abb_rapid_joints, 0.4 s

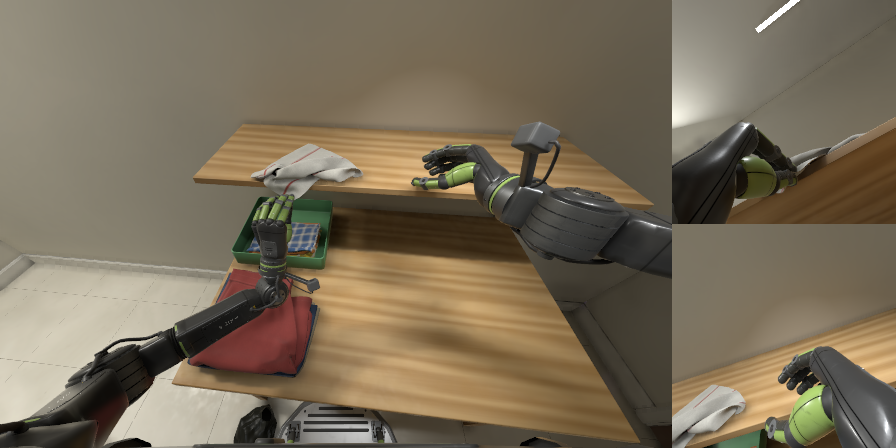R joints 111 73 -102 142 -153 56 -39, 469 -169 444, 55 68 -48, 83 -52 21, 44, tips 15 17 124, 21 76 125, 4 76 126, -13 76 121, -27 78 109. L joints 27 32 -60 96 -116 -70 136, 514 112 333, 94 -17 30, 29 -6 -95, 0, tips 17 -42 126, 23 -52 126, 8 -49 126, -13 -47 122, -28 -49 109. Torso joints 468. Base. Head 0 46. Camera 103 -1 678, 70 0 -72, 0 -100 0
T_ROB_R: MoveAbsJ [110.6,73.5,-102.3,142.1,-152.5,55.8,-39.0], vmax, fine, tool0;
T_ROB_R: g_MoveTo 43.8;
T_ROB_R: Set_thumb [14.8,17.4,124.3];
T_ROB_R: Set_index [21.3,76.5,125.4];
T_ROB_R: Set_middle [3.9,75.9,125.5];
T_ROB_R: Set_ring [-12.7,76.3,121.3];
T_ROB_R: Set_little [-27.4,78.5,108.9];
T_ROB_L: MoveAbsJ [26.9,32.3,-59.8,95.8,-116.3,-70.0,136.1], vmax, fine, tool0;
T_ROB_L: g_MoveTo 0.0;
T_ROB_L: Set_thumb [17.0,-42.0,125.7];
T_ROB_L: Set_index [22.6,-52.2,126.2];
T_ROB_L: Set_middle [8.0,-49.0,126.4];
T_ROB_L: Set_ring [-12.9,-46.9,121.9];
T_ROB_L: Set_little [-27.9,-49.2,109.4];
Set_torso [468.2];
Set_base [0.0,0.0,0.0];
Set_head [-0.1,45.8];

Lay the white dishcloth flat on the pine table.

T_ROB_R: MoveAbsJ [110.5,73.4,-102.3,142.0,-152.5,55.8,-39.0], vmax, fine, tool0;
T_ROB_R: Set_thumb [14.7,17.6,124.3];
T_ROB_R: Set_index [21.2,76.5,125.4];
T_ROB_R: Set_middle [4.3,75.5,125.6];
T_ROB_R: Set_ring [-12.7,76.4,121.2];
T_ROB_R: Set_little [-27.3,78.5,108.9];
T_ROB_L: MoveAbsJ [24.5,36.5,-57.4,106.9,-108.0,-61.8,128.3], vmax, fine, tool0;
T_ROB_L: Set_thumb [18.5,-74.9,110.8];
T_ROB_L: Set_index [19.0,-32.8,118.2];
T_ROB_L: Set_middle [5.4,-39.1,120.5];
T_ROB_L: Set_ring [-12.8,-47.3,121.5];
T_ROB_L: Set_little [-27.7,-49.4,109.4];
